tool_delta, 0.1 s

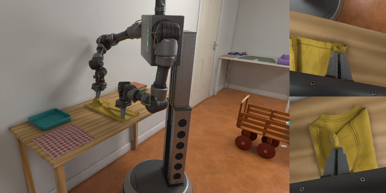R -354 605 1547, -20 97 16, 62 0 78, 3. L -135 653 1312, -6 99 -9, -62 -11 -78, 3. Base. Camera 692, 1 36 93, 100 -3 0

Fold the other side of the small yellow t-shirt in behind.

R497513512500502500497 L500495503499500500497 B500500500
